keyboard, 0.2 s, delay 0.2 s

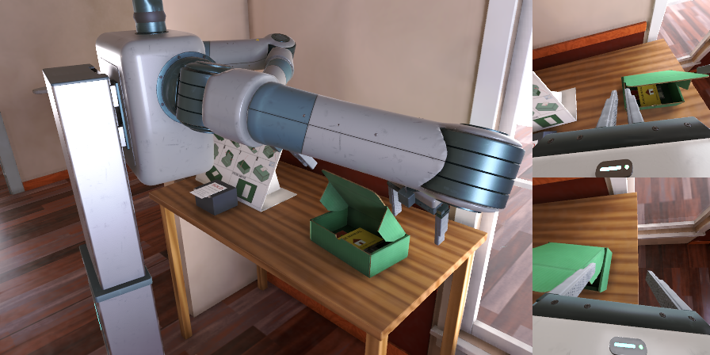R 355 548 912, 23 90 38, 57 20 -80, 119. L 104 459 1133, 54 75 38, 58 0 -81, 18. Base. Camera 729, -2 41 91, 100 4 0

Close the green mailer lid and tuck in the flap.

R> a8 f8 w43 i1 q6 j5 L> d22 f2 s35 i1 l2
